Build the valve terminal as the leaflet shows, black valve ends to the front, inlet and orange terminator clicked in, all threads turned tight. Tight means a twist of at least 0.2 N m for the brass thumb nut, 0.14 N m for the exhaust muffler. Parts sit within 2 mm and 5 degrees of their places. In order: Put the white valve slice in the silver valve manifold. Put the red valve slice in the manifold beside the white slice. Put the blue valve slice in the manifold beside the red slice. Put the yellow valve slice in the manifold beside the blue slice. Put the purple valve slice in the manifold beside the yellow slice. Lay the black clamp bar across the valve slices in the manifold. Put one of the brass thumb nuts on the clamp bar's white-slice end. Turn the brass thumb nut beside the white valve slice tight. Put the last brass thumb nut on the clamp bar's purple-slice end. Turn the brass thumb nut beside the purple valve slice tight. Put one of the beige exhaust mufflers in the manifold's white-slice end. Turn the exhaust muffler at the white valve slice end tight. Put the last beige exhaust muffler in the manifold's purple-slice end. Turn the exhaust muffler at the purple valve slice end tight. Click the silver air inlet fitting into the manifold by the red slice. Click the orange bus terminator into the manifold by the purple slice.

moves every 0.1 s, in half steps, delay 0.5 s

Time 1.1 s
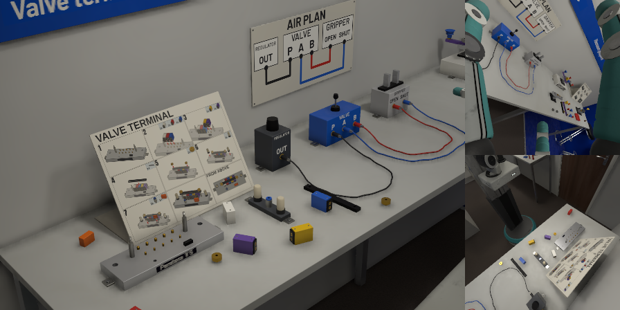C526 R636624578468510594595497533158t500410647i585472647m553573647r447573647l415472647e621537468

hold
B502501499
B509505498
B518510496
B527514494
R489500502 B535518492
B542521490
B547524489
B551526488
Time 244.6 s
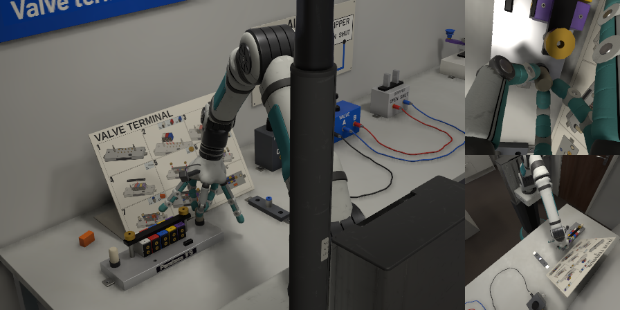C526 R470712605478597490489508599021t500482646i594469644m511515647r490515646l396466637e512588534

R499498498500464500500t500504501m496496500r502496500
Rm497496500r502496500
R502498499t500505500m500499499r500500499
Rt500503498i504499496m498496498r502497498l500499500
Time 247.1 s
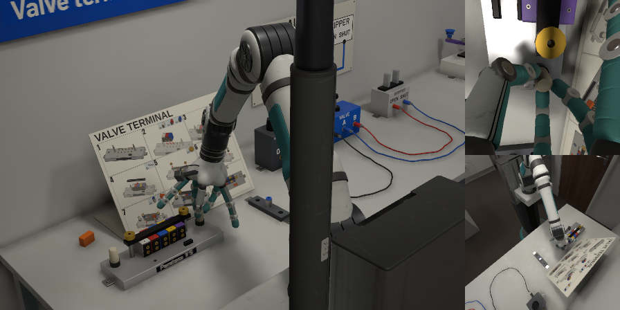C526 R470712605477597494507508599020t500482647i596469643m510515648r489515647l401468640e512588533

R500498500500448500500t500505500m497496500r503495500
R502498499500484500500t500505500m497496500
R502498499t500505500m497496500r503495500
R502498499500514500500t500502499i505498495m498498499r502497498
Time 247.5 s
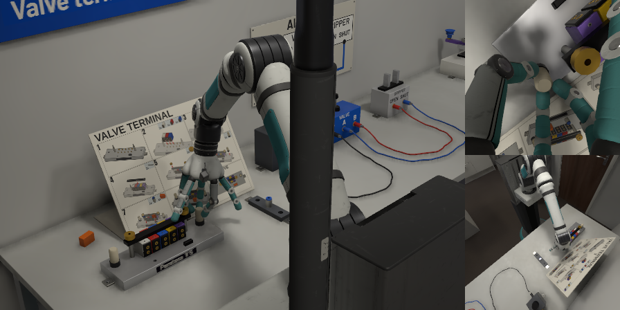C526 R470712605488597479431507572025t500479646i599468641m513516647r489517647l399467638e508595539

R502500499500556500500t500505497i503499497m497495497r504494496l502501502
R505500497500594500500t500509494i499500500m495493495r506492494l506502505
R505498495500608500500t500510494i496501503m494494495r505492495
R505498495500610500500i495501504l506502505
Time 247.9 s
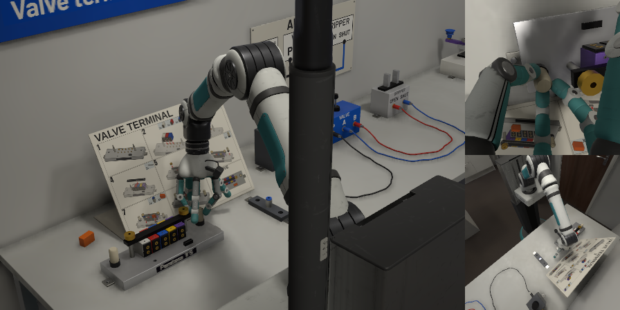C526 R470712605498597475407507535019t500483647i608465634m511514647r490515648l388464630e505598540

R503496495500610500500i497501502r504491495l506502505
R503496495500608500500i499501501m493494495l506502505
R503496495500604500500i499501501l506502504
R501496496500594500500t500507497m495496497r503493497
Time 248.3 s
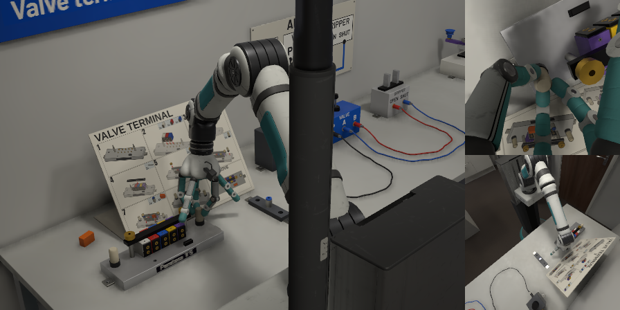C526 R470713605489597478427507568017t500484647i607465634m511513647r491514647l389464631e508595539

R500496498500556502500t500502499m497499499r500497499l499500499
R500496500500512502500t500499500i500499500m498501500r498500500l495499497
R502498500500464500500m499501500
R502498500500426500500t500499500m500501500r498500500
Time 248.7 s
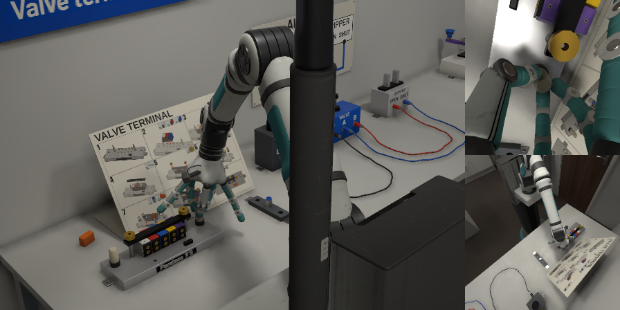C526 R470713604476597495511507599017t500484646i599468640m511513647r492514647l397467638e512587532

R501498502500410500500m501501500
R501498502500408500500t500498500m502502500r499502500l501500500
R500498502500408500500t500498499
R500498500500406500500
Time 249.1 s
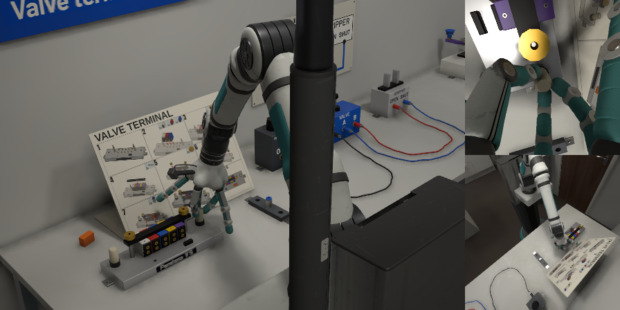C526 R470712604475597503542508590018t500483647i600468640m512513647r492515647l398467638e513585530

R498500500500406500500t500499500i507498495m500501500r499501500l495498496
R498500500500414500500t500501501i513496489m497499500r501497500l491496492
R500498500500448500500t500504501m496496500r503494500
R502498500502482500500t500505500r503494499
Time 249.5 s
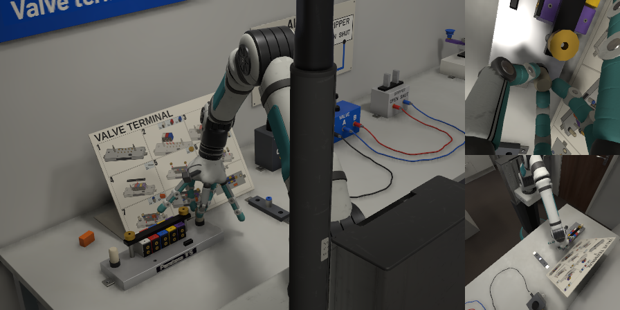C526 R470712605478597488482508598021t500482647i600467640m512515647r490516647l396467637e512590535

Rt500506499m496495499r504494499
Rt500502499m498497498r502497498
Rt500505497i502500498m496495496r504494496l502501502
Rt500509494i498501501m494492494r506492494l504502504
